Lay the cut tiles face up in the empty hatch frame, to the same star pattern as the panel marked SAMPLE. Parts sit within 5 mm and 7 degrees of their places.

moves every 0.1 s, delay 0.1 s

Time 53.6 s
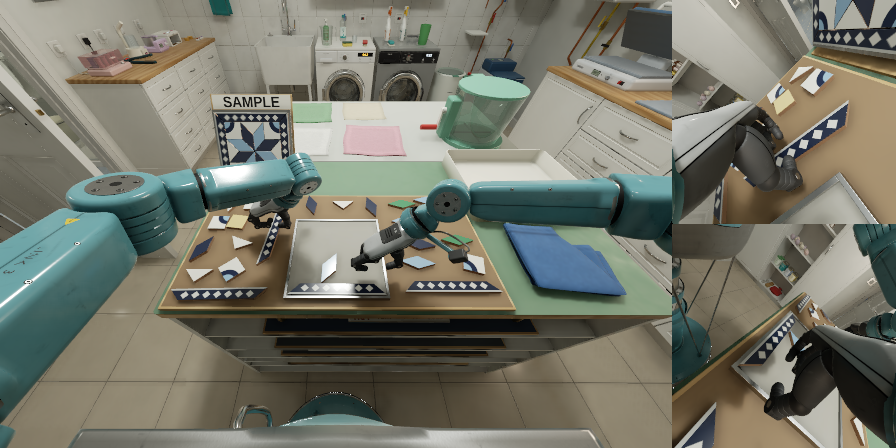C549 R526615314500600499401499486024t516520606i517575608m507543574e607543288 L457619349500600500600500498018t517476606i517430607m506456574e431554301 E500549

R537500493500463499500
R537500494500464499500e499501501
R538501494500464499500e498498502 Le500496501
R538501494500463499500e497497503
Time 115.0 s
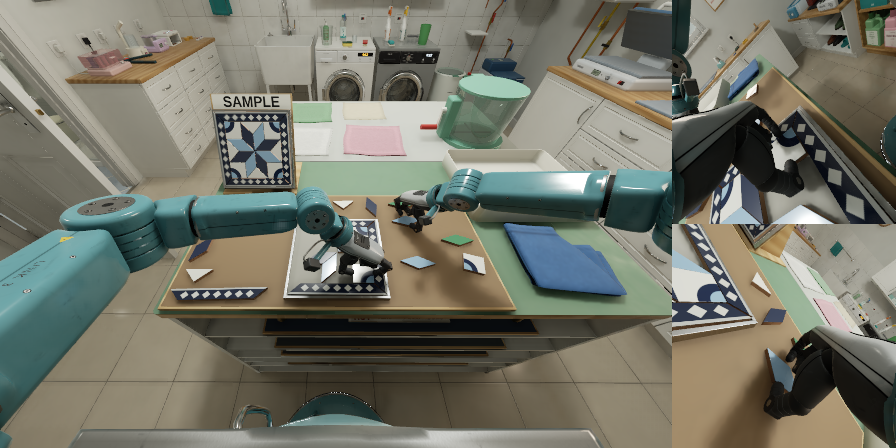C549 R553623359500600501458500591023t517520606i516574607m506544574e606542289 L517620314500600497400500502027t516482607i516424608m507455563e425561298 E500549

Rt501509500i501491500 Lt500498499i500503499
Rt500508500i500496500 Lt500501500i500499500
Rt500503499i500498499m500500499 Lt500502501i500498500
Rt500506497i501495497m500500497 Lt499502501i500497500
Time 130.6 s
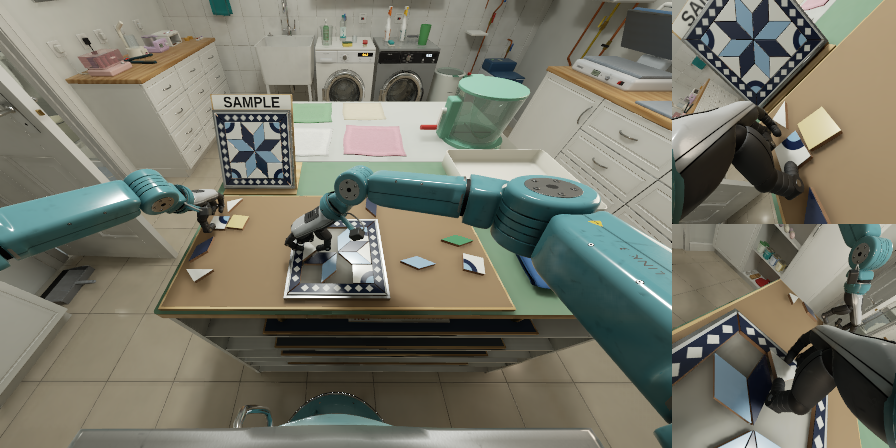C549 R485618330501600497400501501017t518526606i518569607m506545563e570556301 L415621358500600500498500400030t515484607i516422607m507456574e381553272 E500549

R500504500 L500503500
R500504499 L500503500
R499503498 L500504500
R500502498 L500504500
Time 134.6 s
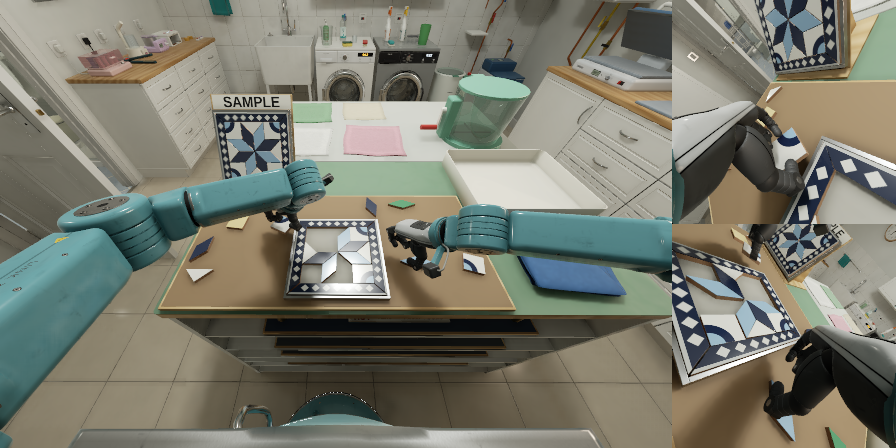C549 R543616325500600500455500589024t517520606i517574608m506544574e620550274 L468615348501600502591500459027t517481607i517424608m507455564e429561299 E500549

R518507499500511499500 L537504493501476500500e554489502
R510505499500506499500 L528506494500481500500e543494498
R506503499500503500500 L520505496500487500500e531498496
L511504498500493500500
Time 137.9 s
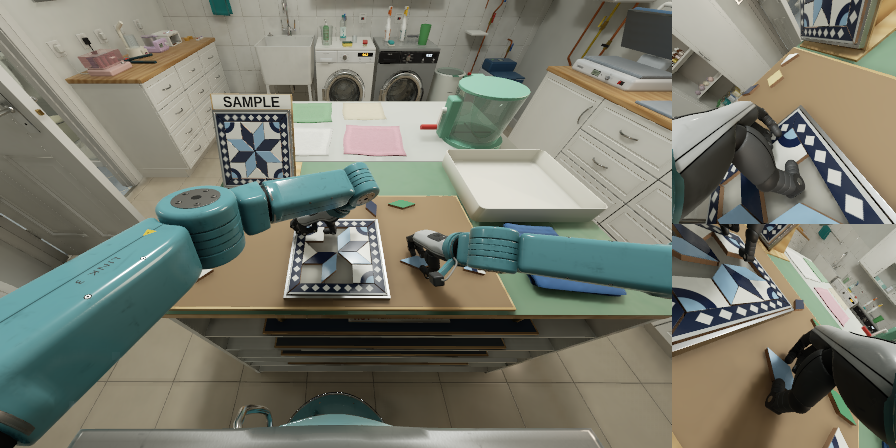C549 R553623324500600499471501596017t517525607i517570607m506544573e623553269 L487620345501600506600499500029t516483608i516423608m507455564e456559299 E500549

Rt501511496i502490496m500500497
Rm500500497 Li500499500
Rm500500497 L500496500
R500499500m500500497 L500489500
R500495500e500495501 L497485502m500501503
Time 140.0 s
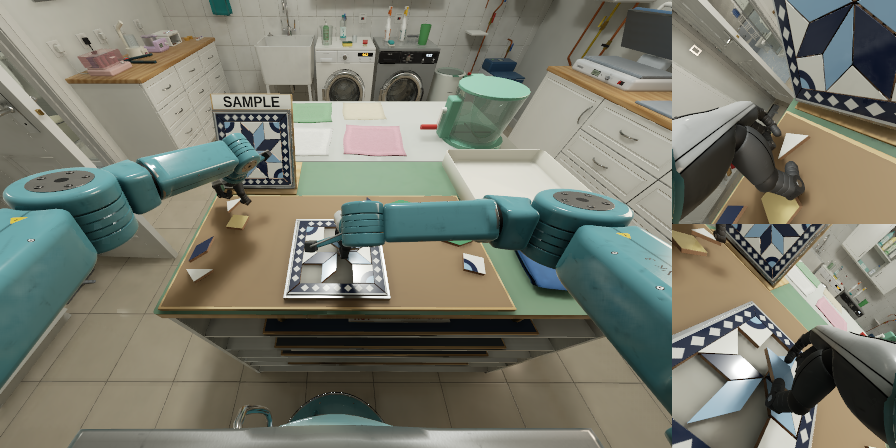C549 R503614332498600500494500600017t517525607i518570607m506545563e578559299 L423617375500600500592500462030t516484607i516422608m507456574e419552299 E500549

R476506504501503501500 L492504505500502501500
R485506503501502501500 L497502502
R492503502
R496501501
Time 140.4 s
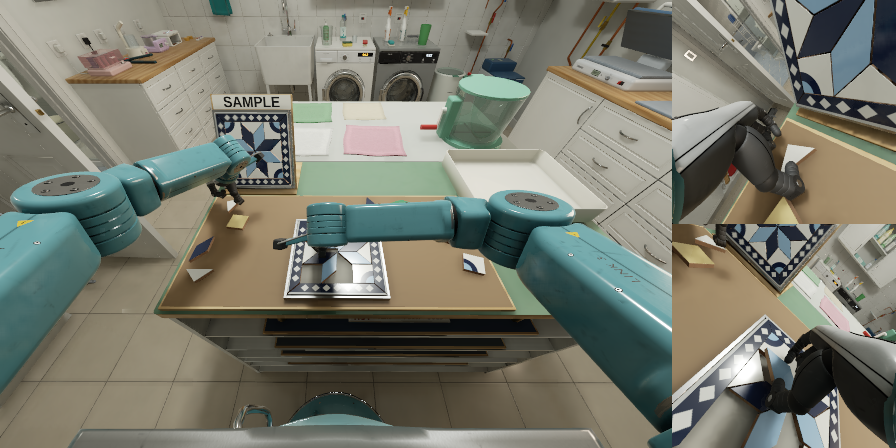C549 R492617334498600500500500600017t517525607i518570607m506545563e566561300 L418619378500600500591500459030t516484607i516422608m507456574e419553299 E500549

hold
hold
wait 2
Lt500498499i500503499
R501501500499500500500 L500502500t500499500i500501500
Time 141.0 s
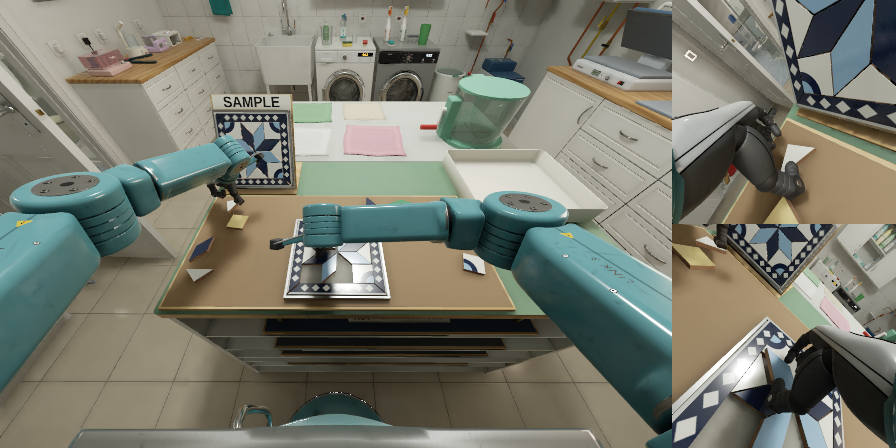C549 R491617334497600500500500600017t517525607i518570607m506545563e565561300 L418619378499600500591501459030t516484607i516422608m507456574e419553299 E500549

R501502499499500499500 L500504500500500499500t500495499i501505498m500500498
R500504500499500499500 L501505500t500498500i500501500m499500500
R499504500 L501505500t501495499i501505499m500500499
R500504500 L500505500t501499500i500501501m500500501
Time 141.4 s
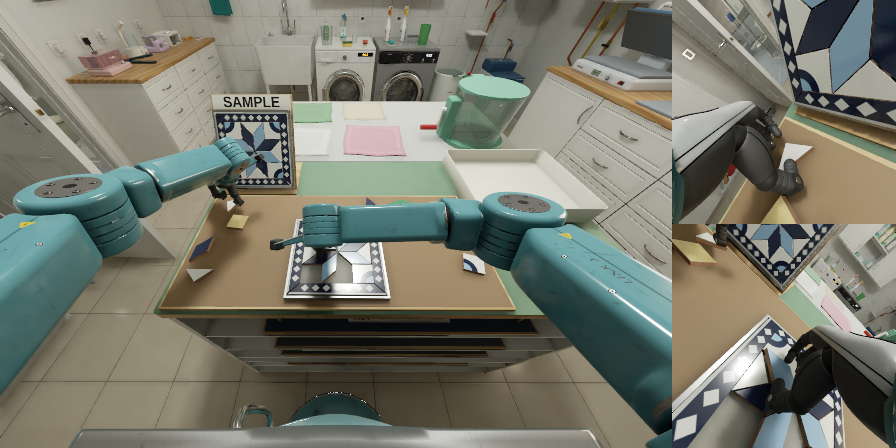C549 R491619334498600499500501600017t517525607i518570607m506545563e565562300 L418621378500600500591500459025t516481607i516426607m506456573e419553299 E500549

R501504500 L500505500t500498500i500503500
R500504500 L500505500t500501500i500499500
R500503500 L500505500i500499500
R500502499
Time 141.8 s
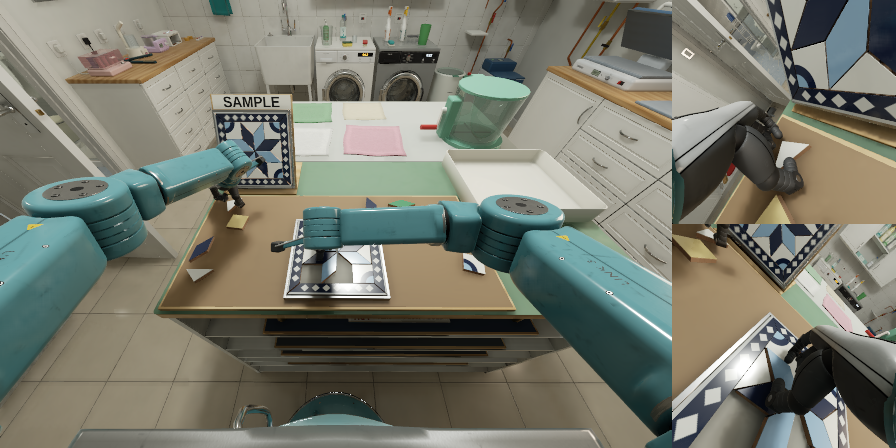C549 R491620334498600499500501600017t517525607i518570607m506545563e564563300 L418623378500600500591500459022t516479606i517427607m506456574e420555299 E500549

hold
R500500499
hold
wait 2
Rt501511495i501490497
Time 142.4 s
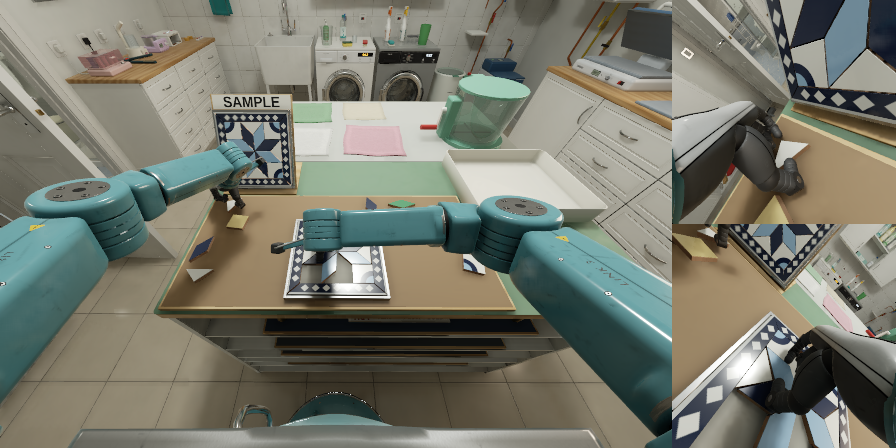C549 R491621334498600499500501600017t517525607i518570607m506545563e564563299 L418623378500600500591500459024t516480606i517426607m506456574e421555299 E500549

hold
hold
Rt501508497i501493497 Lt500497500i500503500
Rt500502499i500498499 Lt501491500i501508500
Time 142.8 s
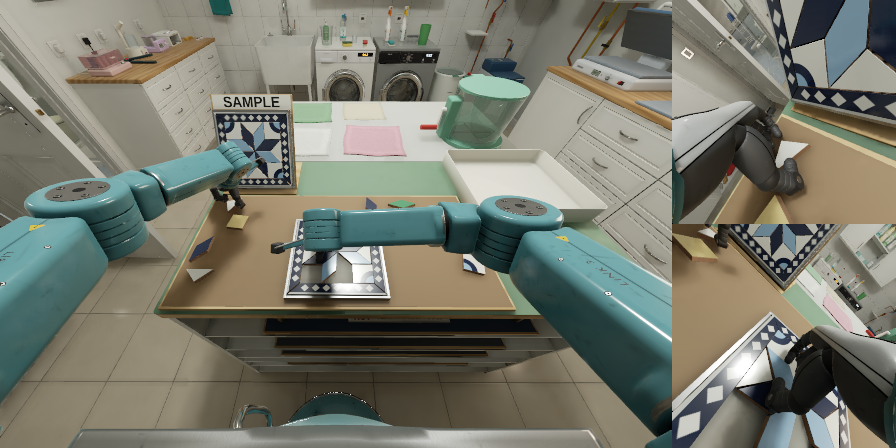C549 R491620334498600499500501600017t518526606i517570608m506545563e564563300 L418623378500600500591500459024t516480606i517427607m506456574e421555299 E500549

Rt499499500i500500499 Lt501492500i501504500
Rt499498501i500501500 Lt500497499i500502499m500500499
Rt499497501i500502500 Lt501495498i501505498m500500497
Rt500495500i500504500m500499502 Lt500492496i501510496
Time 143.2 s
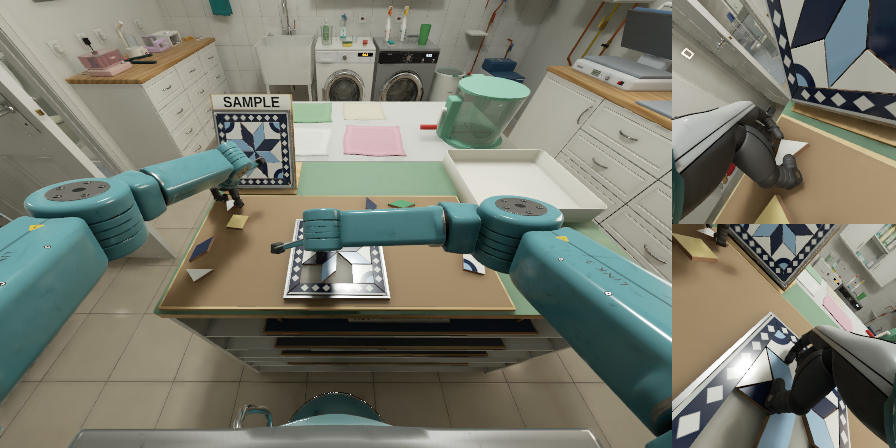C549 R491620334498600499500501600018t517525606i517571608m506545563e564563300 L418623378500600500591500459016t517475606i517430607m506456573e421555299 E500549

Rt499496500m500499505 Lt501491497m500500497
Rm500499505 Lt501489496i502510496m500500497
R500498500m500500506 Lm500500497
R500492500m500500505 Lm500500497
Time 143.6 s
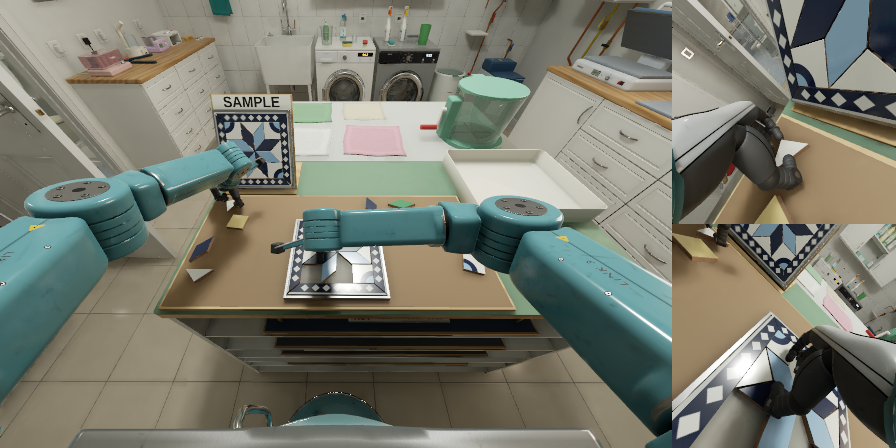C549 R491620334498600499500501600023t517521607i517574608m506544568e564563300 L418623378500600500591500459016t517475606i517431607m506456569e421555299 E500549

R501486501i499500500m500500505 L500498500m500500497
R505486505500503500500 L500492500
R511488511500508500500m500500502 L501487499m500500497
R520493522500514500500e503493502 L506485496500503500500
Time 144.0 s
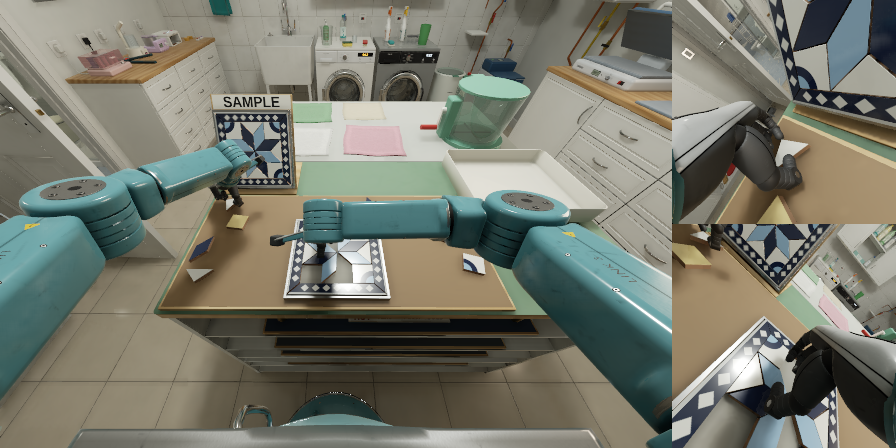C549 R492616335498600499503501600024t516520607i516574608m506543573e565561300 L418621378500600500591500459016t517475607i518431607m506456566e420554299 E500549

R528498531500520500500e503494502 L512485492500509500500
R536500539500526499500 L522486483500516500500m500499498
R541501543500529499500 L533490474500522500500e468488488
R543502546501530499500 L542494467500528499500e471490488
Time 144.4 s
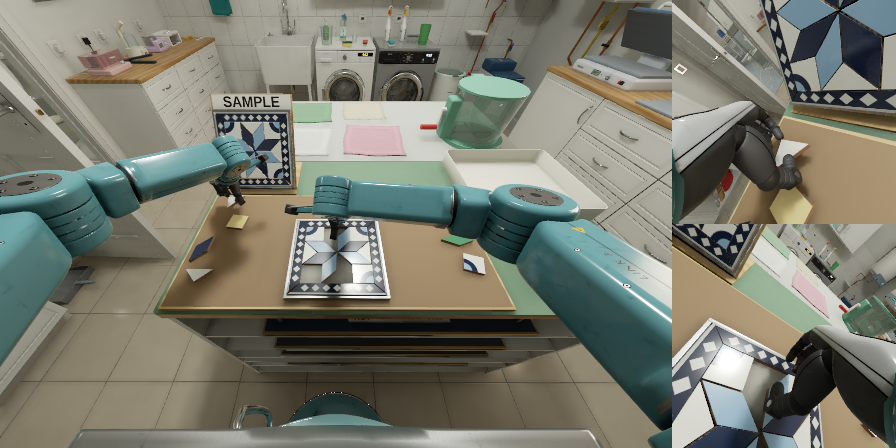C549 R505614349499600499534501594024t516520607i516574608m506543574e566559301 L425615372500600501583500445017t517475607i518431607m506456564e412550297 E500549

R542504545501530499500 L547498464499531499500e476493488
R538507542501528499500 L549501462499530499500e484497491
R534509537501525499500 L549501462499528499500e490499494
R526510528501519499500 L549501462499526500500e496500498
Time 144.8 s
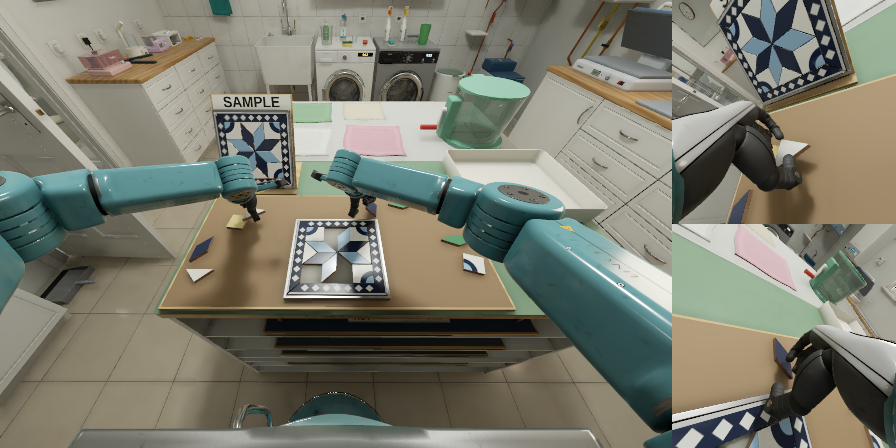C549 R522617367499600500569501572024t516520607i516574608m506543574e561558301 L444614358501600501553500415017t517475607i518431607m506455563e401547292 E500549

R518508520501513499500 L549501463500524500500e502501501
R510504512501507500500 L550500463500521499500e508502504
R505502505501503500500 L550500462499518499500e513503507
L550501462499515499500e519504510
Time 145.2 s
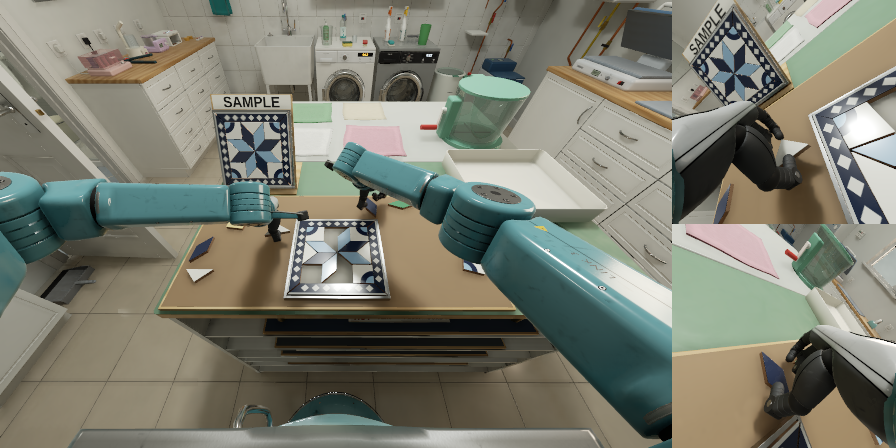C549 R529619374500600500580500560024t516520607i516574608m506543574e552558301 L464614342501600501523501403017t517475607i518431607m506455563e402548292 E500549

R500501501 L549501463499512499500e525505512
R499500501500500500500 L549500463500510499500e531507513
L548500463500508500500e535508513
L545503466500506500500e538510511
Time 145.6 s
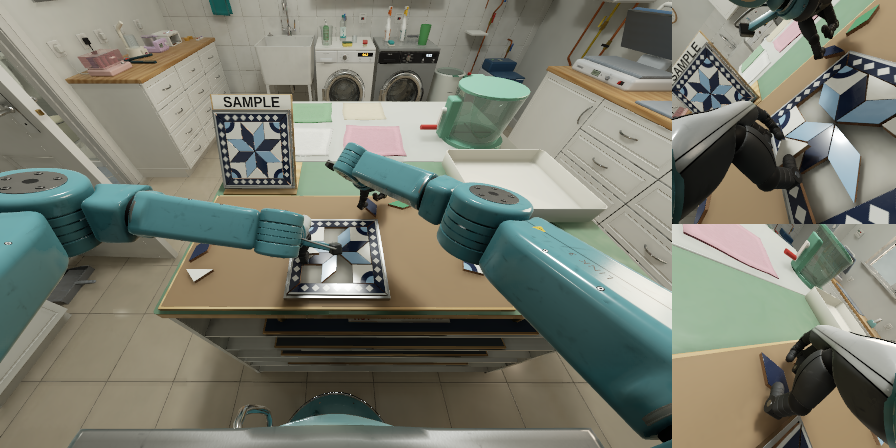C549 R529619374500600500581500559024t516520607i516574608m506543574e551558300 L485614326502600501506500400017t517475607i518431607m506455563e412550297 E500549

L539505470499504499500e536511508
L530506477499503499500e529510505
L521506484
L512505491500501500500
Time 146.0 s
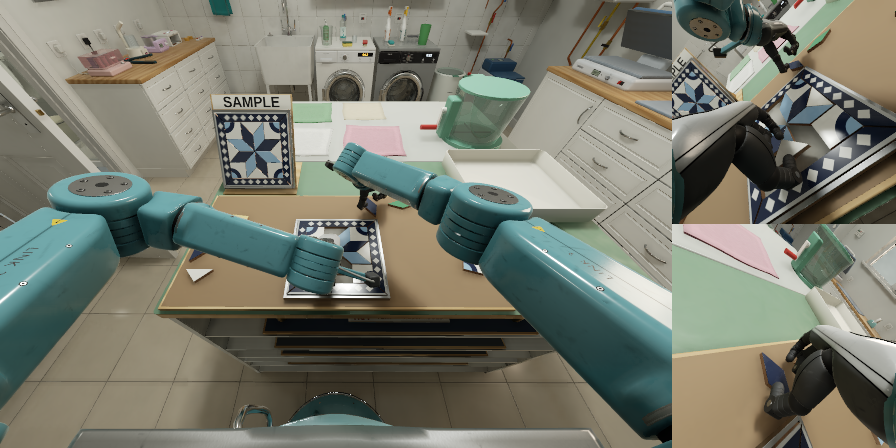C549 R529619374500600500581500559024t516520607i516574608m506543574e551558300 L500616315503600500501500400017t517475607i518431607m506455563e426554300 E500549

L505503496
hold
L500500500
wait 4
R500502500 L500501498500499501500
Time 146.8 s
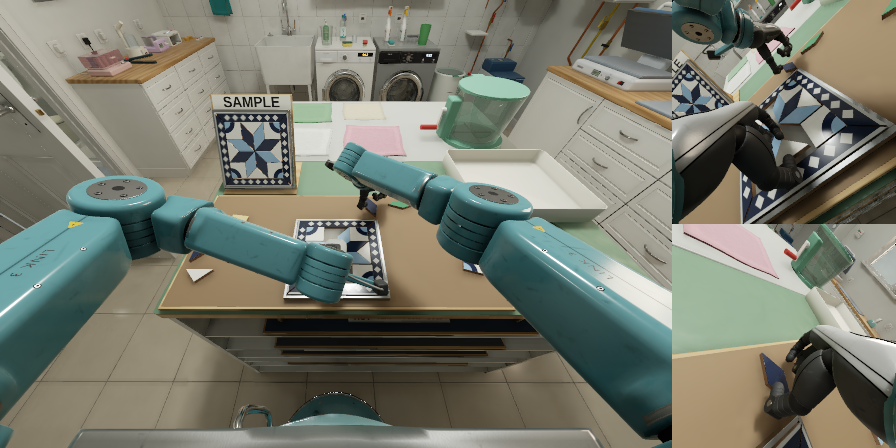C549 R529619374500600500581500559024t516520607i516574608m506543574e551558300 L502617313503600500500500400017t517475607i518431607m506455563e429556301 E500549

R500504499 L500501497500498501500
R500505499 L500503498
R500505500 L499504500
R500505500 L500504500
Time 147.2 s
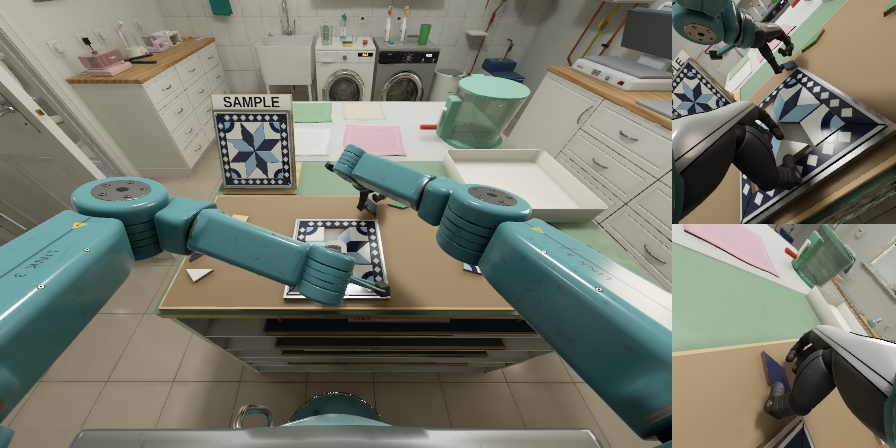C549 R529621374500600500581500559024t516520607i516574608m506543574e551559300 L502618313502600500502500400017t517475607i518431607m506455563e430556301 E500549

R500505500 L500504500
R500505500 L499504499
R500504501 L498504499
L498502499
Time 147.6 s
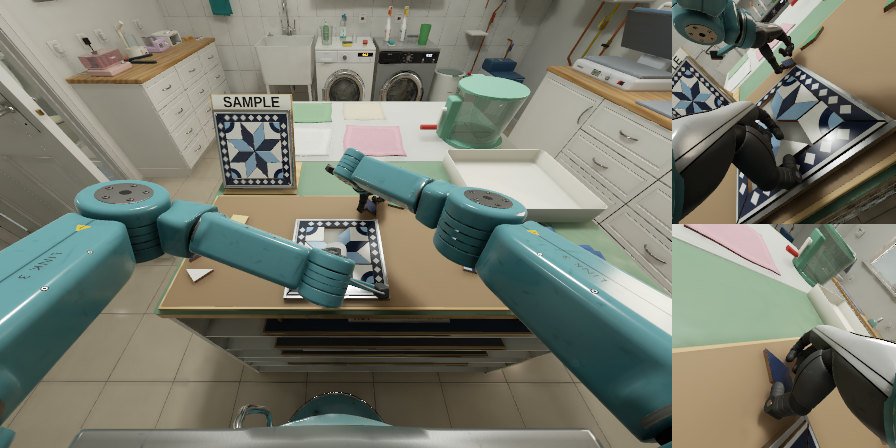C549 R529623374500600500581500559024t516520607i516574608m506543574e550560300 L502620312502600500502500400017t517475607i518431607m506455563e430557300 E500549

R500501500
hold
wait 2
Rt500504500i500497500 Lt502492497i501507498
Rt501509500i501491500 Lt500498499i500502499
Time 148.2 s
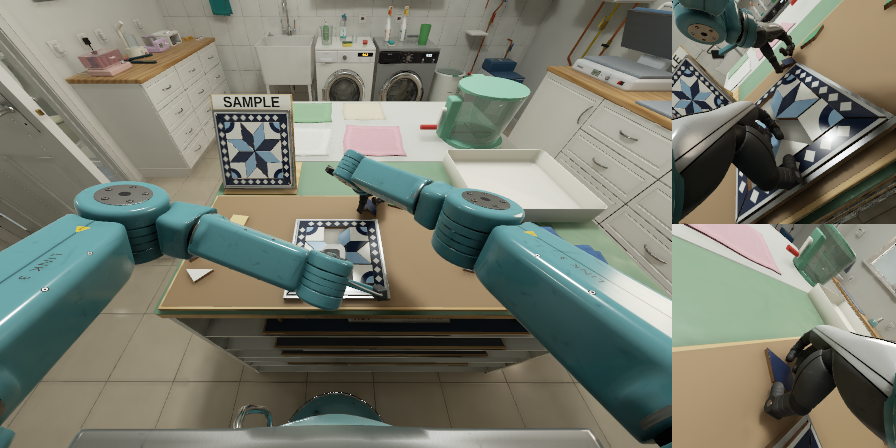C549 R529624374500600500581500559024t516520607i516574608m506543574e549560300 L501620312502600500502500400017t517475607i518431607m506455563e430558300 E500549

Rt501508500i501495500 Lt500501500i500499500
Rt500503499i500498499m500500499 Lt499502500
Rt500502498i500498498m500500498 Lt499503500i500497500
Rt500503498i500497498m500500497 Lt499504500i499496500m500501503
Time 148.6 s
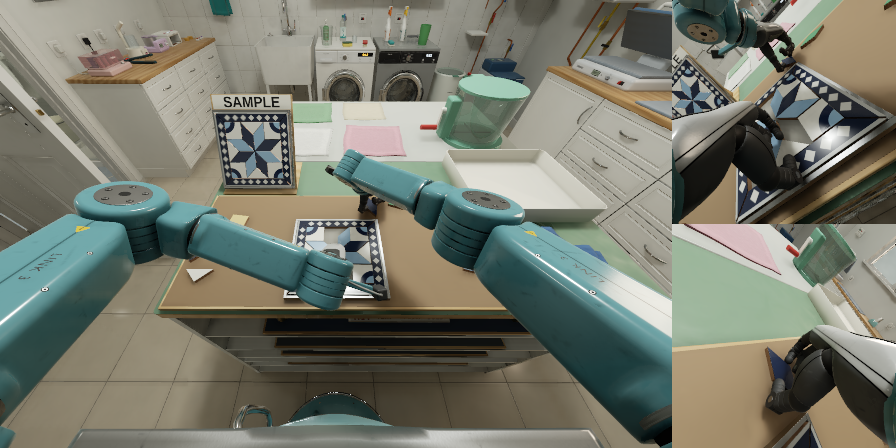C549 R529623374500600500581500559016t517525607i517570608m506543574e549560300 L501620312502600500502500400018t517475606i518431607m506455563e430558300 E500549

Ri501496499m500500497 Lm500501507
Rt501505499i501495499m500500497 Lm500502507
Rt501506498m500500497 L500498500t500501500m500501507
R500499500i501494498m500500497 L500492500m500500505
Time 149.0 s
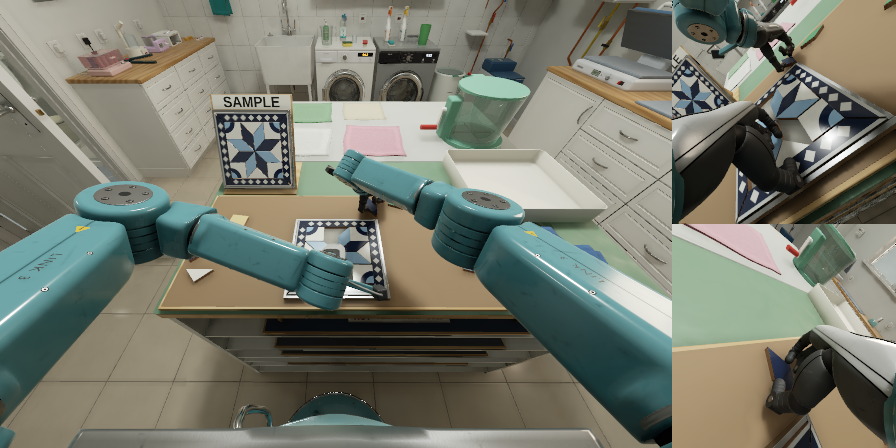C549 R529624374500600500581500559017t517525606i517570607m506544570e549560300 L501620312502600500502500400023t516479606i517427607m506457569e430558300 E500549

R500497500t501507498i501493498 L499486500
R500492500t501508497m500501498 L493486500m500499502
R499487499i501492497m500501498 L484489501e484489500
R498485496t500509497i501491497 L470494501e470489496
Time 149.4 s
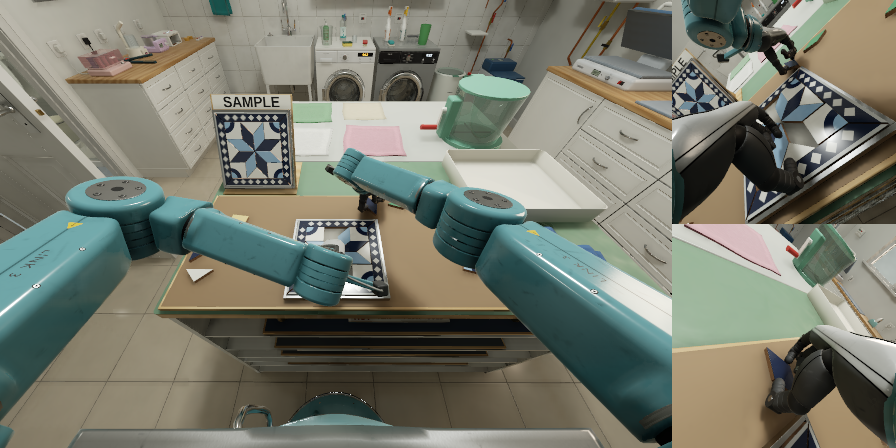C549 R529622374500600500581500559017t517525607i517569608m506544567e550559300 L500616312502600500502500400023t516480606i517427607m506457573e428556301 E500549

R496485490 L456498502500501501500e456490490
R491486480500498500500t500511496i501490496m500500498 L444500501e444490482
R488489471500497500500 L438500501e437489473
R486494464500497500500t501512496i502489496m500500498 L436499502e436488465
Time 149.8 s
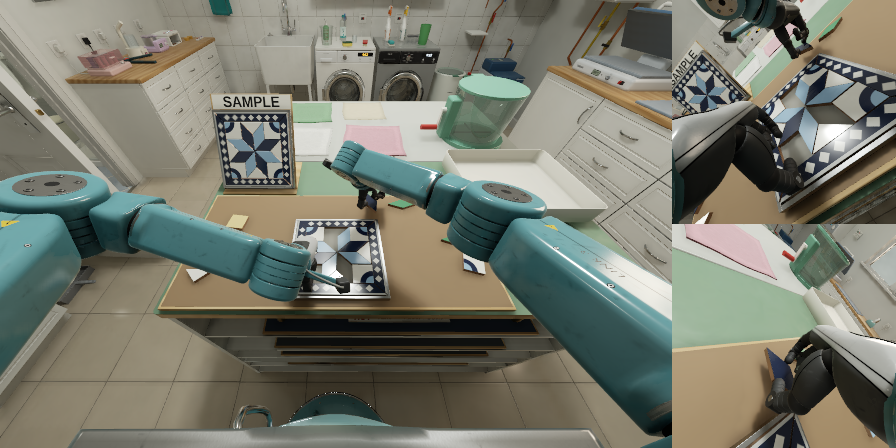C549 R527616370500600501580500560017t517525607i517569608m506545565e556558301 L483614313501600500501500400023t516480606i517427607m506456574e411551296 E500549

R484498459499497500500 L435500502e438487457
R482501457499497500500 L435501501499501501500e442487450
R482500457499497500500 L435500501e449487444
R482500457499497500500e504500500 L435502502
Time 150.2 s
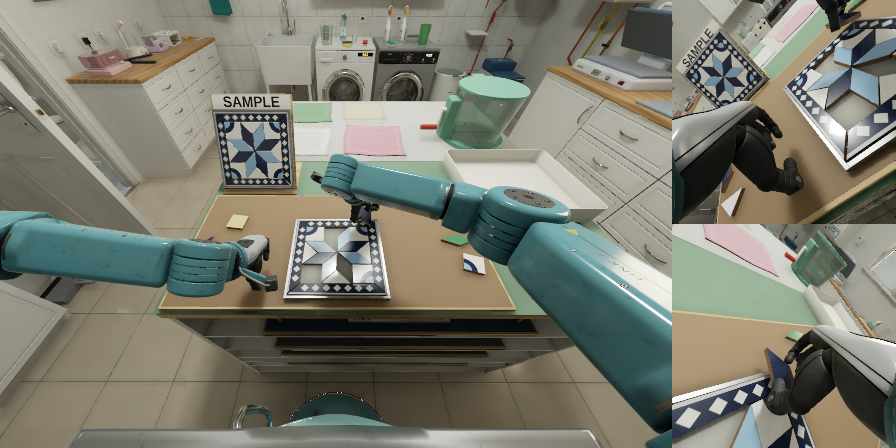C549 R520614354499600501577500564017t517526607i517570608m506545564e564560300 L456614313501600500500500400023t516480606i517427607m506456574e386546279 E500549

R483501457500497500500e501490503 L436504502500500501500
R483501457500497500500e497483505 L440507502
R482501458499497500500e492480505 L448509501
R483503461499497500500e488482504 L460509501500501500500
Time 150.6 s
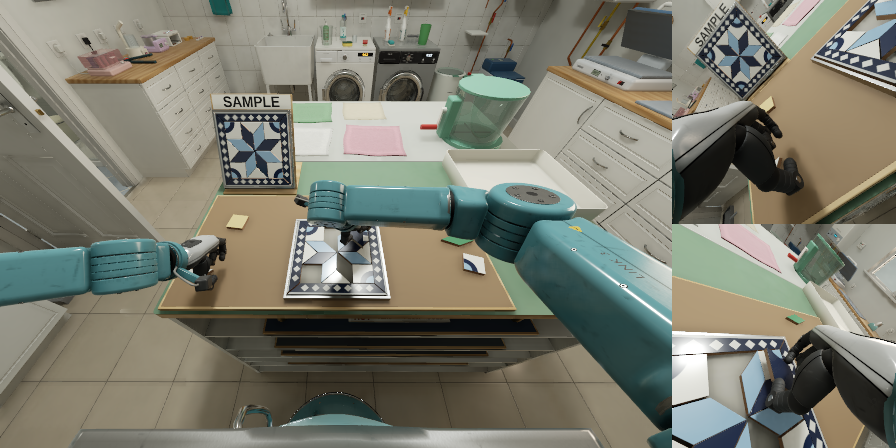C549 R513614336499600502574499567017t517526607i517570608m506545563e565558301 L430616314500600499500499400023t516480606i517427607m506456574e370542255 E500549

R486505466499497500500e487486503 L472507501
R489507473e489494501 L484505501
R493507481499499500500 L492503500
R496505489
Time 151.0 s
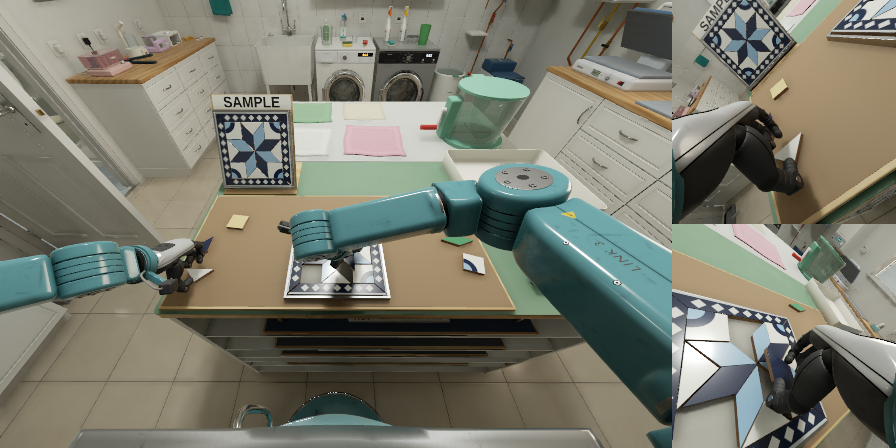C549 R507616322499600502571499570017t517526607i517570608m506545563e560552302 L417619315500600499499499400023t516480606i517427607m506456574e367542245 E500549

R498502495
hold
hold
hold
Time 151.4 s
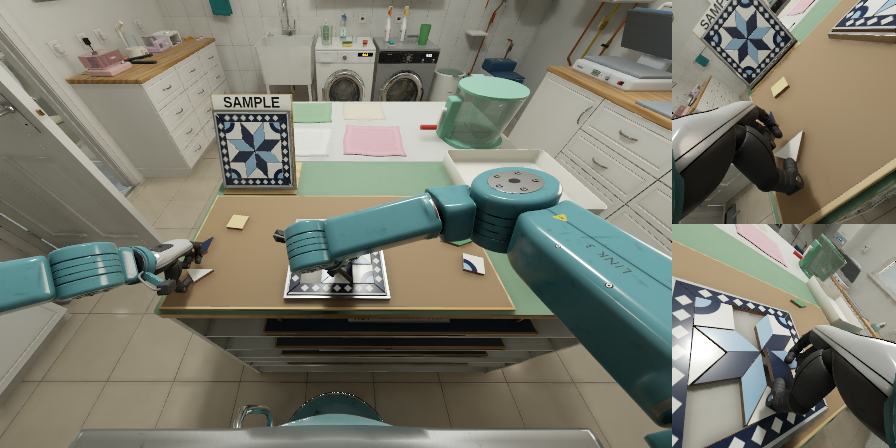C549 R506617319499600501571500570017t517526607i517570608m506545563e559554302 L417619315500600499499499400023t516480606i517427607m506456574e367542244 E500549

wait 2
R500501500
R500502500500501501500 L500502501
R500503499500502501500 L500504501501499500500
R501504500 L500505501
R500504500500501500500 L500505500
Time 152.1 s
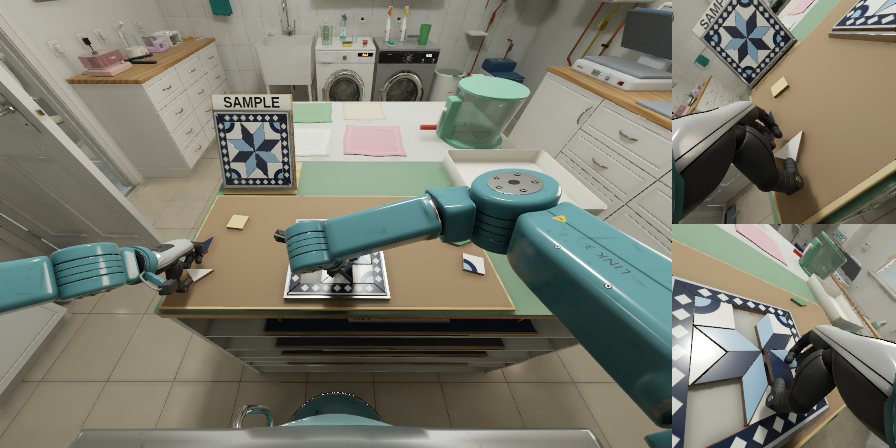C549 R506618319498600501572500569017t517526607i517570608m506545563e559554302 L417620315500600500499500400023t516480606i517427607m506456574e367542245 E500549

R500504500 L499505500
R500504500 L500505500
R500504500 L500505500
R500504500 L500505500
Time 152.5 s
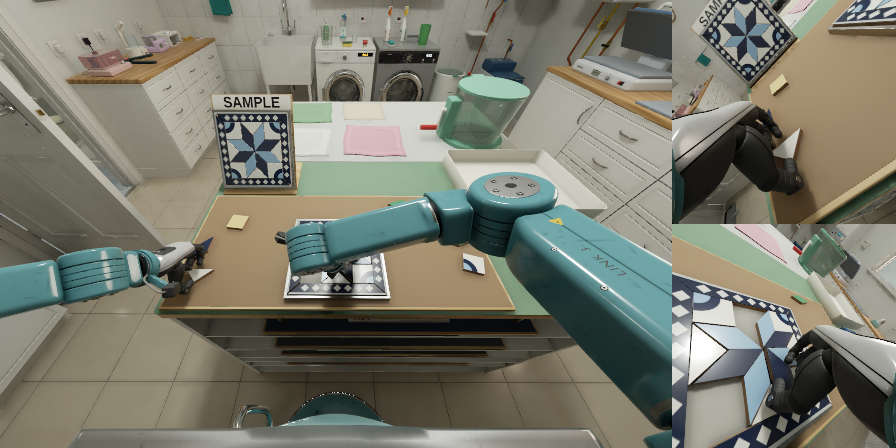C549 R506620319498600501573500569017t517526607i517570608m506545563e559555302 L417622315500600500500500400023t516480606i517427607m506456574e367543246 E500549

hold
hold
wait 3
Rt500508497i501492496m500500499 Lt500497500i500503501
Rt500502499i500497499m500500499 Lt501491500i501508501
